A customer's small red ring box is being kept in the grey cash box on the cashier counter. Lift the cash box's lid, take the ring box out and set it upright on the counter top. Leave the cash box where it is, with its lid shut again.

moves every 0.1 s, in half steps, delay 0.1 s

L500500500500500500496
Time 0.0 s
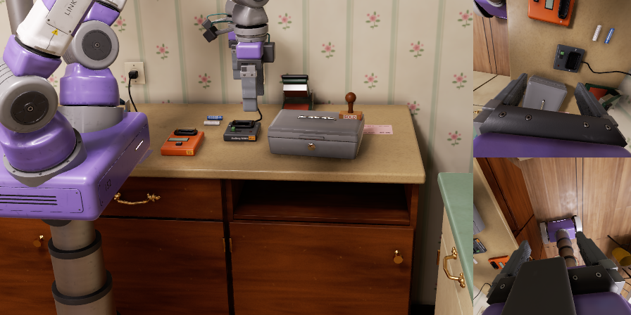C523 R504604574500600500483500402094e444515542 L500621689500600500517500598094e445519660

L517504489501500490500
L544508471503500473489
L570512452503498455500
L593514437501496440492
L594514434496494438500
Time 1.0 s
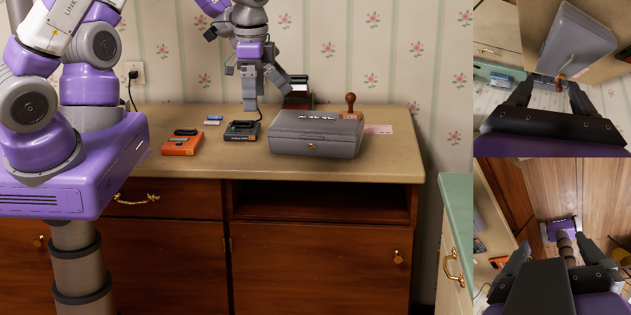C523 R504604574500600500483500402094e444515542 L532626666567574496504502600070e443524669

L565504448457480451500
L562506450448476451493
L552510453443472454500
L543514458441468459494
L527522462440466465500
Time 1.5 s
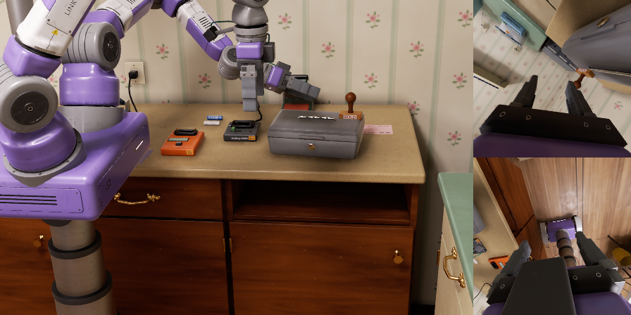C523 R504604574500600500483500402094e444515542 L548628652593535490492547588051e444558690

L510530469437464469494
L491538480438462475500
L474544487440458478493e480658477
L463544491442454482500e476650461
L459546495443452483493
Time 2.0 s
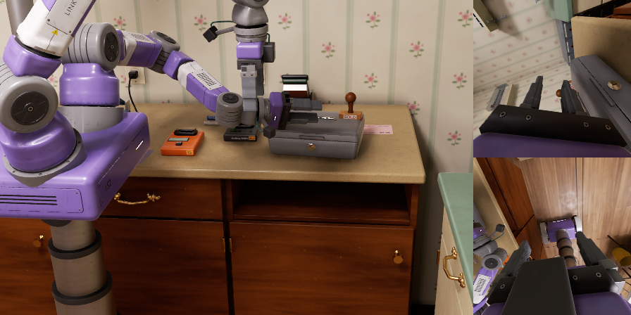C523 R504604574500600500483500402094e444515542 L547638646598511515484590541038e443603691

L459550495446448484500e492618436
L457554496449444487494e523580435
L458552498461440487500e551550431
L460548502474436489500e550552420
L483536514485452494500
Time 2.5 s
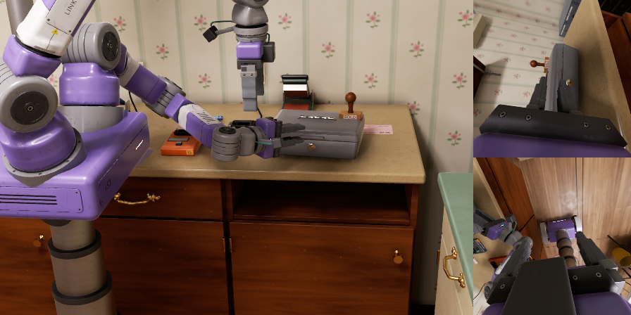C523 R504604574500600500483500402094e444515542 L535652645580514559491599490025e445630674

L509524525493474499500e521510472
L514512522497490499500e515494494
hold
hold
hold
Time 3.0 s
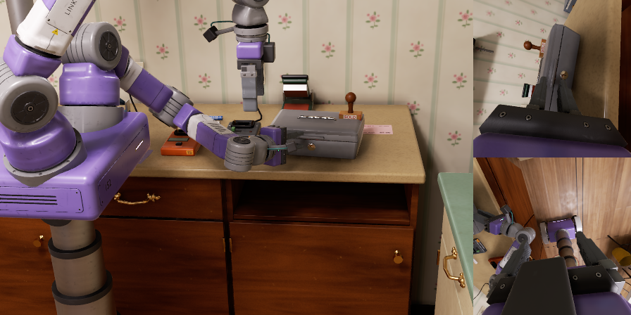C523 R504604574500600500483500402094e444515542 L535656649568515571495598483025e450635666

L516506521e507488508
L532514542e517472518
L531512540e518474515
L523506526501500502476
L512502514
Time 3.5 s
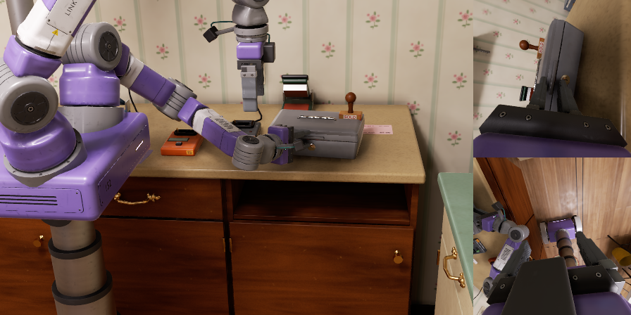C523 R504604574500600500483500402094e444515542 L540659656568515571495599484025e453631669

hold
hold
hold
L502502504
hold
L500502500
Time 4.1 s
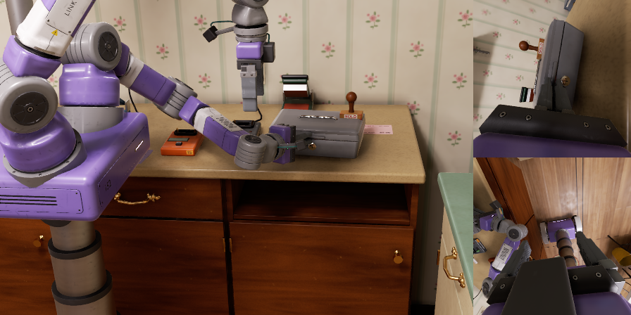C523 R504604574500600500483500402094e444515542 L542659657568515572495599484009e454630669

L500496496494500501500
L500458496477500508500
L500418496461500512500
L502416508461500512500
L506440519471502509500
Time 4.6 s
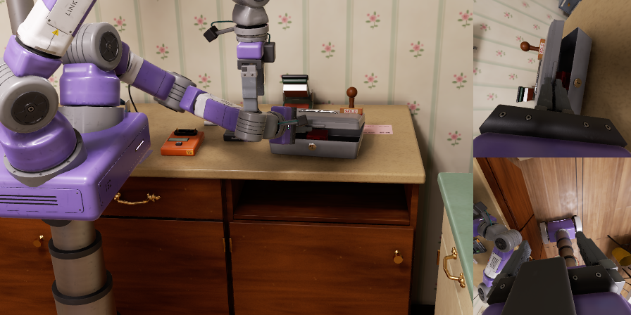C523 R504604574500600500483500402094e444515542 L542648657566533567489593465008e453626672

L505470518484502504500
L503492510494500501500
hold
hold
L507476521485498506500e495494507
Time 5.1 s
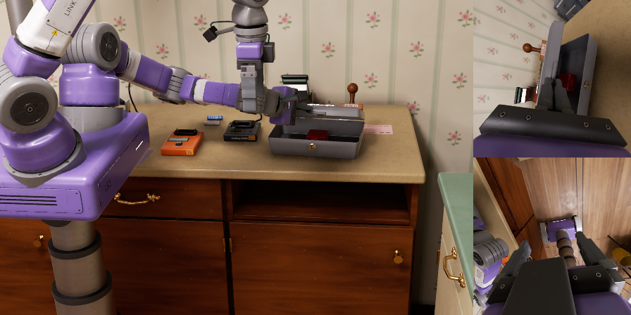C523 R504604574500600500483500402094e444515542 L543642659566542563486589456008e452623676

L512450539467498511500
L518438554458500514500
L522438565456500515500
L525442575454500516500
L526448580453500514500e509458516
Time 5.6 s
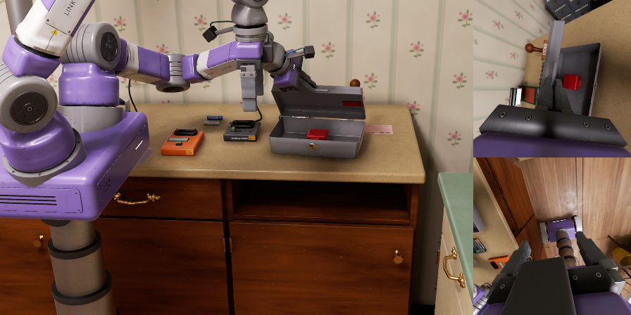C523 R504604574500600500483500402094e444515542 L546627670559567544477566429008e452616681

L527458586455500513500e516458509
L528468588458498514500e522450506
L525482578464498513500e526450502
L520492565471500509510e524458498
L511500537485500506506
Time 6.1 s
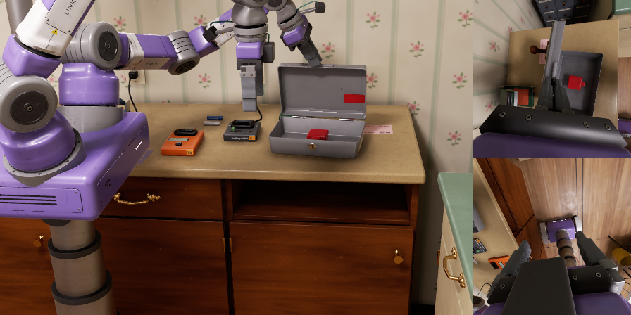C523 R504604574500600500483500402094e444515542 L553617691549586511471528408008e457602683

L504504516
hold
L501502506504498498500
L507504526510498497500
L514506547516500496507
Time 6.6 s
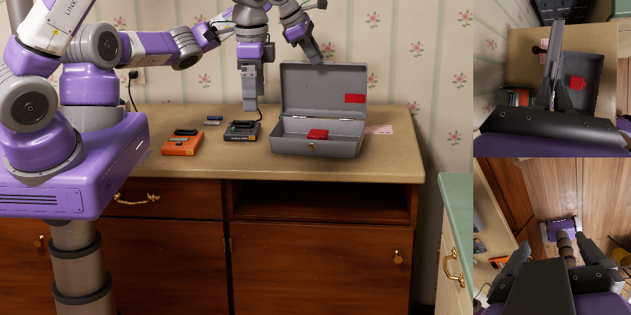C523 R504604574500600500483500402094e444515542 L554617694548587508471524407014e459599683

L517510555518500495500
L515512551516500496510
L513514541513500495500
L510512531510500497500
L504508516
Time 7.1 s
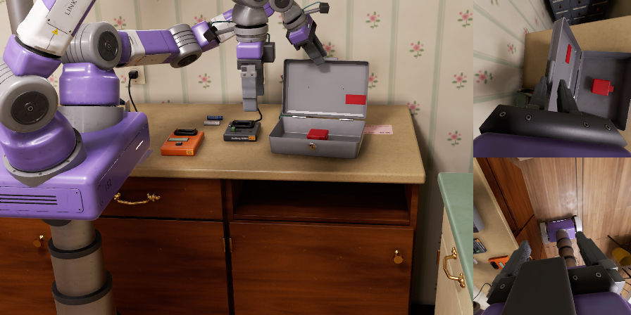C523 R504604574500600500483500402094e444515542 L558619707552583520472539412024e459598684

L502504504502500499500
hold
hold
L483468494e494498506
L467444482502504504508
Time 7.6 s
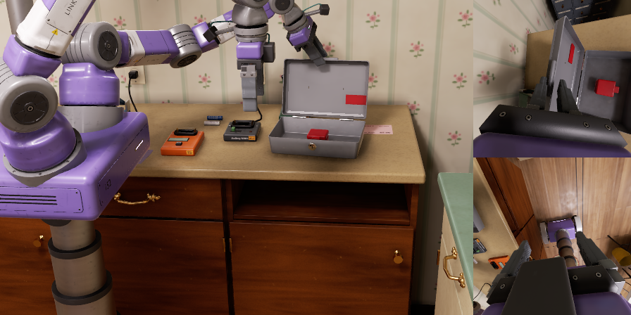C523 R504604574500600500483500402094e444515542 L558620709552582522473541413024e459598684

L467468466507524512500
L476510452513544523516
L485542449515554528500
L493558449516556530508
L495562450516558530500e519506485
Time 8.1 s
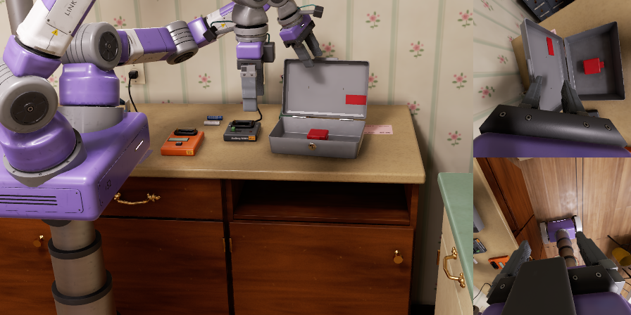C523 R504604574500600500483500402094e444515542 L551619698544589514439541432047e456596686

L496562452515558528508e522510481
L497562454516556530500e527504478
L497562454516556530508e530500476
L500560454516558530500e530500472
L500560454516558530508e536502466
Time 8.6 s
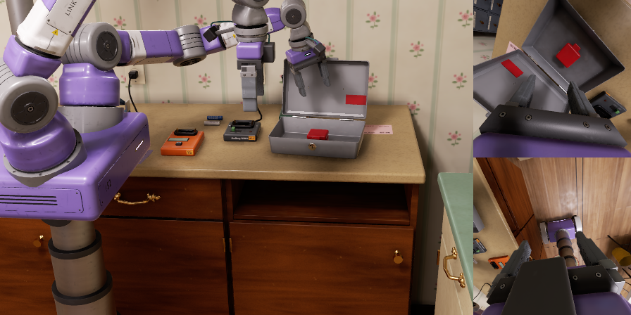C523 R504604574500600500483500402094e444515542 L550637685523597510405525483064e463597681

L501560456516556530500
L503560460514554526500
L503558473511540519500
L502554487507524512500
L500534496
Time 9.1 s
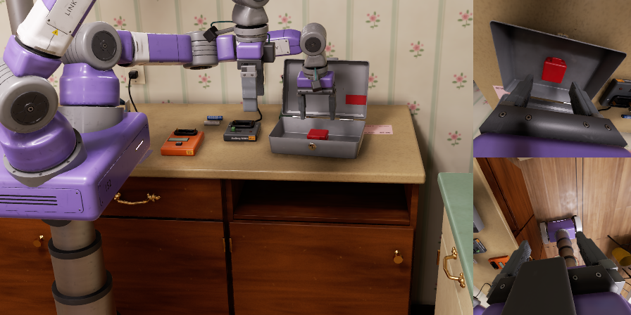C523 R504604574500600500483500402094e444515542 L551653675506599516405501530072e472598671

L500512500501502502503
L500500500500500500500
hold
hold
hold
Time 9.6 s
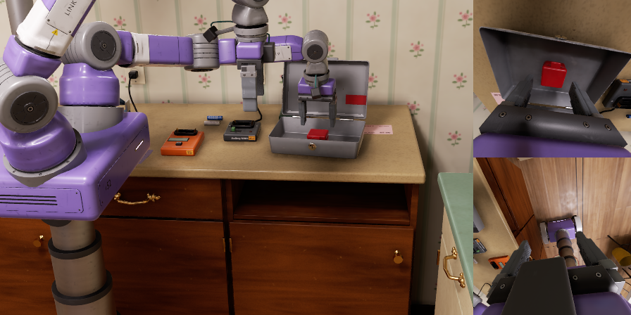C523 R504604574500600500483500402094e444515542 L551656675505598517405499533075e473600669

hold
hold
L500520504
L501540506499498498500
L501544506
L501540506
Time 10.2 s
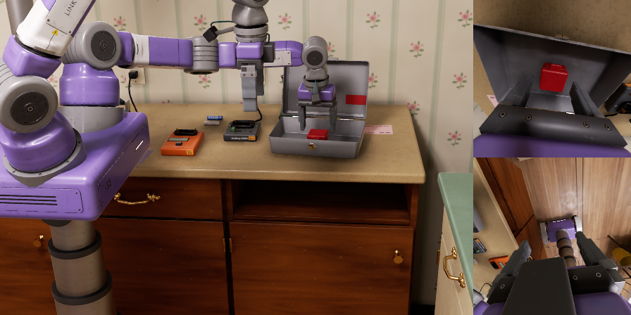C523 R504604574500600500483500402094e444515542 L551660675505599516405500532075e473601669

L501534506
L501530506
L502518504
hold
hold
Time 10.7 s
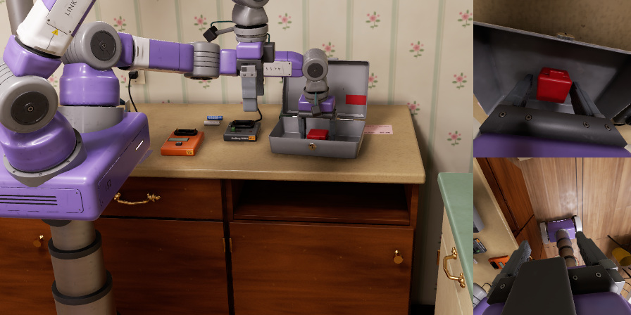C523 R504604574500600500483500402094e444515542 L551669677506599516405500532075e473605667

L500498500500500500476
hold
L500500500
hold
hold
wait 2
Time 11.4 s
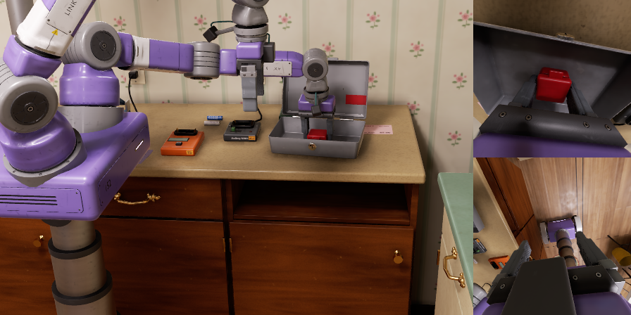C523 R504604574500600500483500402094e444515542 L551669677506599516405500532055e473604667

hold
L497496499500500500494e496508500
L491470496
L484442491
L478430489
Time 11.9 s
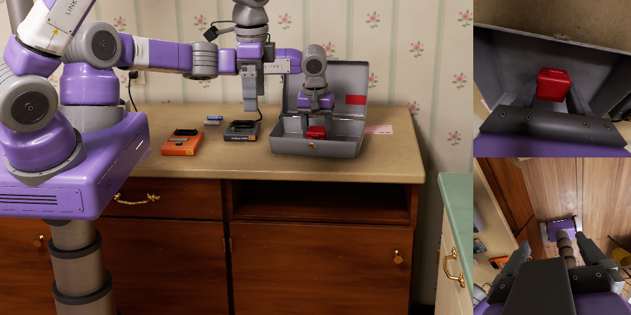C523 R504604574500600500483500402094e444515542 L550664676506599516405500532055e472605668

L479436491
L487462493
hold
hold
hold
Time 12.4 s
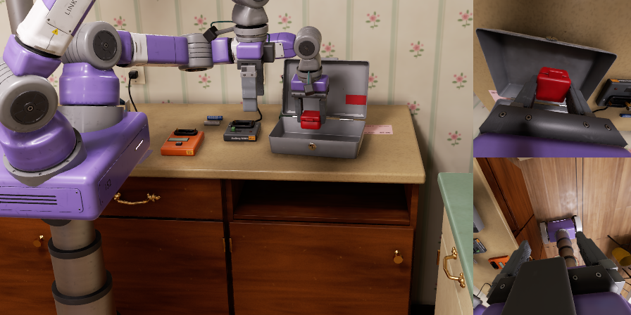C523 R504604574500600500483500402094e444515542 L546654674505599516405500532055e469600674

L469498497500488500500
L433496494500472500500
L408496491499462498500e435514552
L395496487500456500500e429490557
L389498488498454501500e425468559
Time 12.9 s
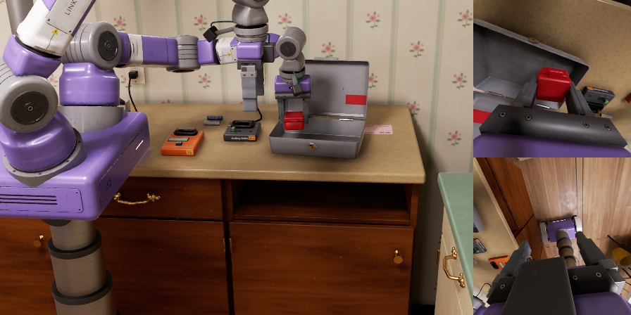C523 R504604574500600500483500402094e444515542 L531653673503598517401501510055e460603681

L386500488498454501500e427456554
L387506489499452503500e429454546
L390516495499454503500e426478536
L405538498498460501500
L427556499498468501500
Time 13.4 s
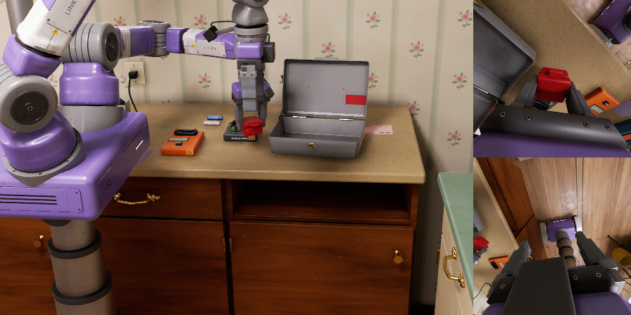C523 R504604574500600500483500402094e444515542 L501655670495598517405501467055e439594695

L457560501498480501500
L482556501
L496544500500498500500e497524495
L500528500500498500517e500518496
L500512500500500500500e501510497
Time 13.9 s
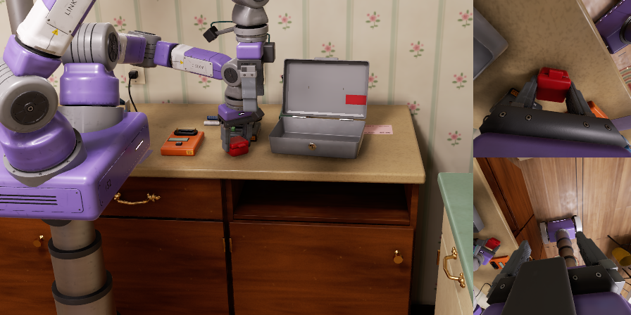C523 R504604574500600500483500402094e444515542 L493670670493599515411500455055e431601696

hold
hold
hold
hold
hold
